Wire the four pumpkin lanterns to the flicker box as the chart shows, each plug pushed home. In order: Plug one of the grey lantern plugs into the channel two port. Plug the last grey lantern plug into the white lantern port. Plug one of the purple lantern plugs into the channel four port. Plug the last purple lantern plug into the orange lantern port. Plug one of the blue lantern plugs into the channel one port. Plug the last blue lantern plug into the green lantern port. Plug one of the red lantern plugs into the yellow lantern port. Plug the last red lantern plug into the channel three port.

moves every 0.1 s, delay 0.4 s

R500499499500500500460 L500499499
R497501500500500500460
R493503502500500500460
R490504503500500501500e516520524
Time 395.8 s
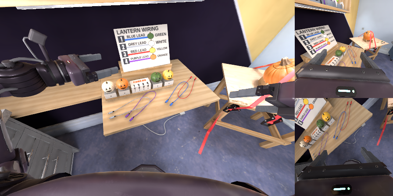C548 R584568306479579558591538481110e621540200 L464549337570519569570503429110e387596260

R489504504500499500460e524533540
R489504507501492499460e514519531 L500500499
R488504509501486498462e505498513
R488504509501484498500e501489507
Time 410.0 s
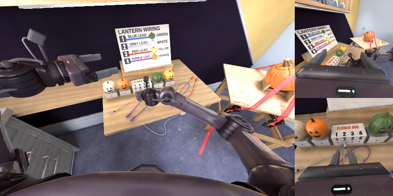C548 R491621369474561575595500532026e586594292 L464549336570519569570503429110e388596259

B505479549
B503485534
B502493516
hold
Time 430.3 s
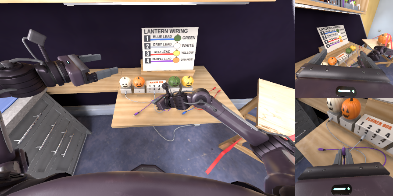C548 R512624353451567556575500566011e608593273 L464549336570519569570503429110e387596259

R516505512500517500500
R516507511500517500500
R516508510500518500500
R514508509500517500500
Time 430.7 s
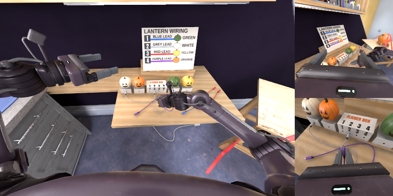C548 R519625358466567566589500546011e607595272 L464549336570519569570503429110e387596259

R512507510500515500500
R509504510501512500500
R506503512
R504502515
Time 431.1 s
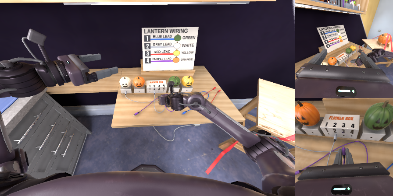C548 R527629364487568573599501517011e603598273 L464549336570519569570503429110e387596259

R502501516500500500500
R500500513
R500500507
hold
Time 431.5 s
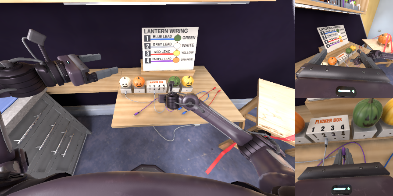C548 R530631369497567574600500503011e601599275 L464549336570519569570503429110e387596259

hold
hold
R500499503
R500499506
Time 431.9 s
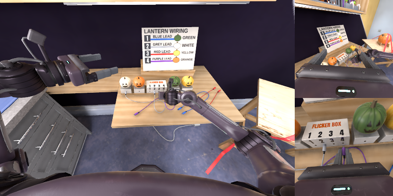C548 R530632375498567574600500503011e599598278 L464549336570519569570503429110e387596259

R500499507
R500499506
R500499506
R500499507
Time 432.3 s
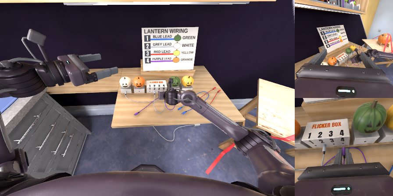C548 R530632376497567574600500503011e599598279 L464549336570519569570503429110e387596259

R501499508
R501499510
R501499509
R501499505
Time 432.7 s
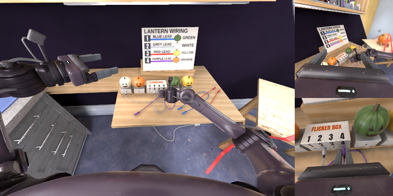C548 R530632379497568574600500503011e597597281 L464548336570519569570503429110e387596260

R501499501
R501499498
R501499497
hold
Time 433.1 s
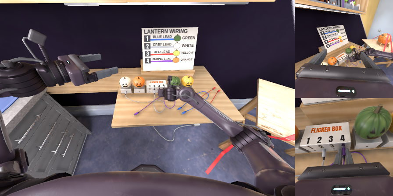C548 R530632381497568573600500504011e596597282 L464549337570519569570503429110e387596260

hold
hold
R501499497500500500515
hold
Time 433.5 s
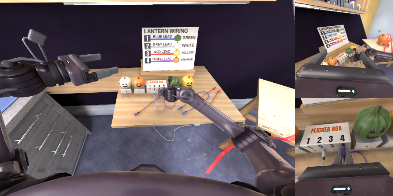C548 R530632379497567574600500503011e597597280 L464549336570519569570503429110e387596259

hold
hold
hold
hold
R500498499
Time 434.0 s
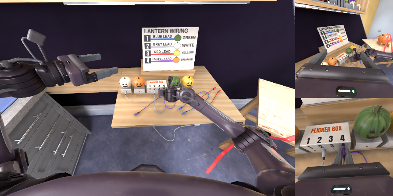C548 R530632379497567574600500503011e598597280 L464549336570519569570503429110e387596259

R500492494
R500486488500500500506
R497483482500497500500
R493483479500492500500e501506492
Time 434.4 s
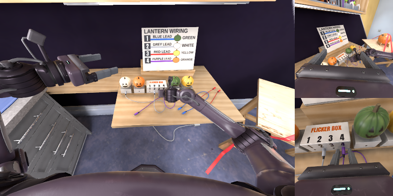C548 R530632379497567574600500503026e598597281 L464549336570519569570503429110e387596259

R490489482500487500500e505502492
R488494486501484500500e510496494
R488497488501482500500e512494495
R487499488500481500500e510495495
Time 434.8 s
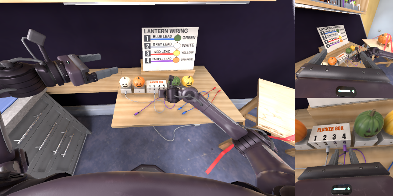C548 R529626373495567574600500507032e598598279 L464549336570519569570503429110e387596259

R486499487500482500500
R486499486501482501500
R485500486500481501500
R486500486500482500500
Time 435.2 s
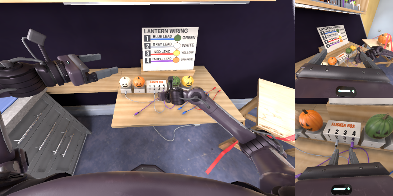C548 R523624367474567570594500535032e603597275 L464549336570519569570503429110e387596259

R485500486501482500500
R485500486500481501500
R485500486500482501500
R486500485500482501500
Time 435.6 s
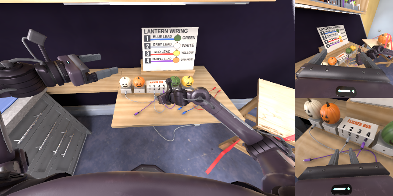C548 R516624361456566560580500559032e606595274 L464549336570519569570503429110e387596259

R485501484500482501500
R486501485500482500500
R486501485500481500500
R487501486500481501500
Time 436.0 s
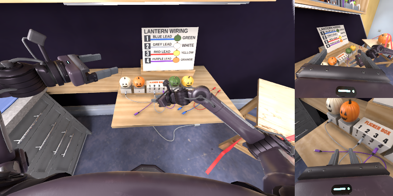C548 R509624355440566546560500580032e606594274 L464549336570519569570503429110e387596259

R487501486500482501500
R487502485501482500500
R487502485501482500500
R488503486500482501500
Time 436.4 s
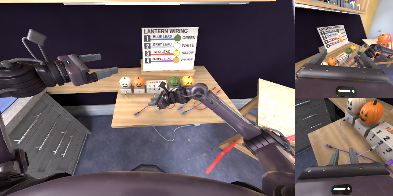C548 R503625349430565529539500592032e605593277 L464549336570519569570503429110e387596259

R488504487499483501500
R490506489500485500500
R491508492500490500500
R492510494
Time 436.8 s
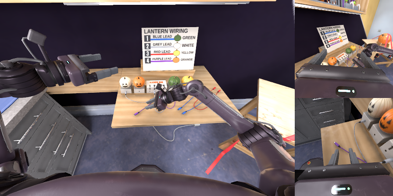C548 R497626343424564507509500600032e600591284 L464549336570519569570503429110e387596259

R495507496
hold
hold
hold
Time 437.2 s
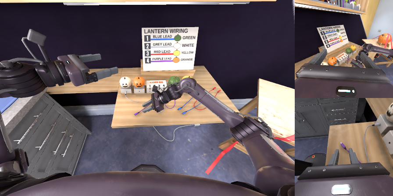C548 R493630339424564495493500600032e595591288 L464549336570519569570503429110e387596259

R495502500
R487506499
R481510498
R479512498
R484512499
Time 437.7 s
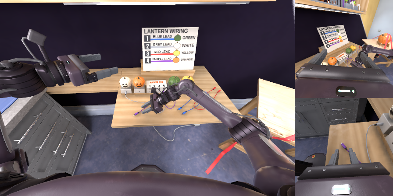C548 R492631339424564495494500600032e594592288 L464549336570519569570503429110e387596259

R491510499
R496509498
R498508498
R499505499
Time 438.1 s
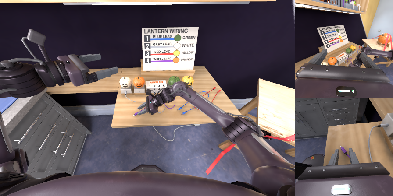C548 R484635339424564495493500600032e590594289 L464549336570519569570503429110e387596259

hold
hold
R501499499500500500468
hold
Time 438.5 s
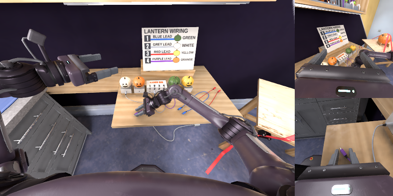C548 R481640338424564495493500600032e587595290 L464549336570519569570503429110e387596259

hold
hold
hold
hold
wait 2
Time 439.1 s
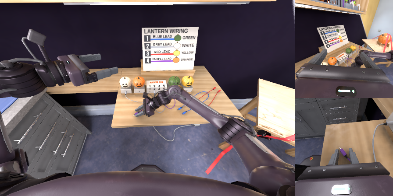C548 R481640339424564495494500600029e587595290 L464549336570519569570503429110e387596259

R501498499
R501490499
R501482499
R501480499e499497503
R501482499
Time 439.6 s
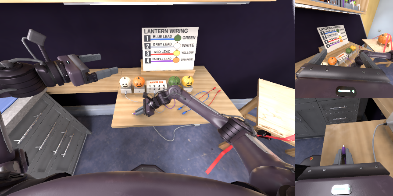C548 R481640338424564495494500600011e587595290 L464549336570519569570503429110e387596259

R500489499
hold
hold
hold
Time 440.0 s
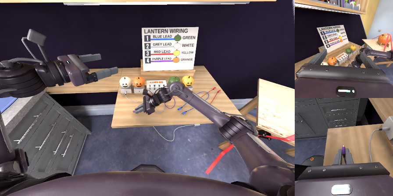C548 R481632339424564495494500600011e587594291 L464549336570519569570503429110e387596259

R501497500500502500500
R501495503500505500500
R501495506501510500500
R501495508501514500500
R501494510500517501500
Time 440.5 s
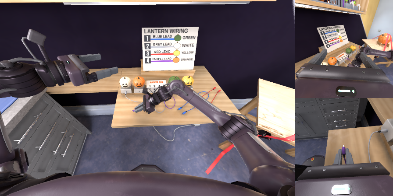C548 R481632339424564495494500600011e587593291 L464549336570519569570503429110e387596259

R501494512500518501500
R501495511500518500500
R502496511500518500500
R502497510500518500500
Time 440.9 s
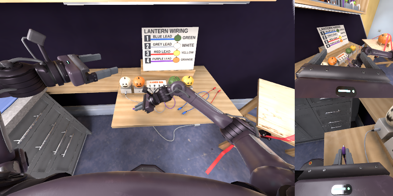C548 R481630341424565506507500600011e589595289 L464549336570519569570503429110e387596259

R502496510501518500500
R502496510501518500500
R502497509500518500500
R502498509500518500500
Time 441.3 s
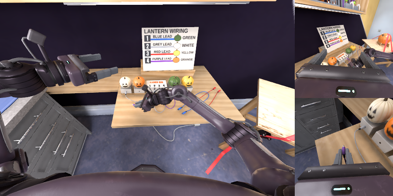C548 R481628347429564528538501593011e591599285 L464549336570519569570503429110e387596259

R502499509500518500500
R502499508500517500500
R503500508501517500500e488508498
R503501509501518500500e487507500
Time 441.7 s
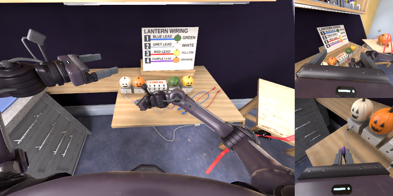C548 R482627352440564547562500579011e588601284 L464549336570519569570503429110e387596259

R504502509500518500500
R504502509500518500500
R503503508500518500500
R503504508500518500500
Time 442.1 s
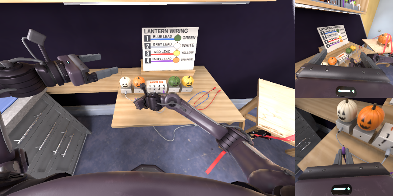C548 R482627356452564560578500562011e585604283 L464549336570519569570503429110e387596259

R504503507500518500500
R505502507501518499500
R503502506501517499500
R503502506500514500500
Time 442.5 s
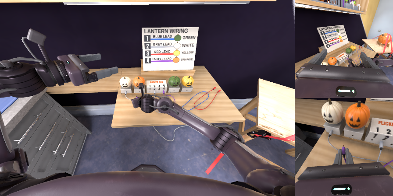C548 R484628361473565571594501535011e579604286 L464549336570519569570503429110e387596259

R503502506500510500500
R502502510500506500500
R501502515
R500501516
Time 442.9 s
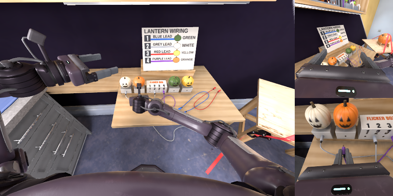C548 R485630364493564576600500509011e572602290 L464549336570519569570503429110e387596259

R500500513
R500499507
hold
hold
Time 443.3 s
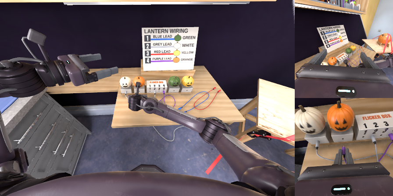C548 R486631369499565576600500501011e569601292 L464548336570519569570503429110e387596259

hold
R502500503
R502500506
R501499507
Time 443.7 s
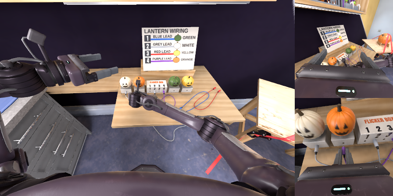C548 R485631373499565576600500502011e568600293 L464548336570519569570503429110e387596259

R500499506
R501499506
R501499507
R501499509
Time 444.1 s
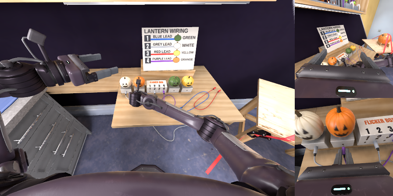C548 R485632375499565576600500502011e567599293 L464549336570519569570503429110e387596259

R501499510
R502499508
R502499505
R502499501
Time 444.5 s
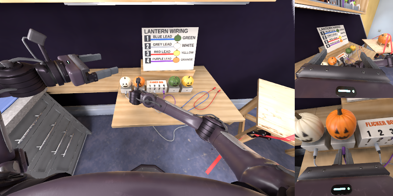C548 R485632378499565576600500502011e565599295 L464548336570519569570503429110e387596260

R502499497
R502499496
R502499496
R502499496500500500500
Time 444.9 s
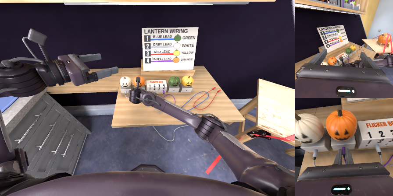C548 R485632379499565576600499502011e565599295 L464548337570519569570503429110e387596260

hold
R502499496500500500515
hold
hold
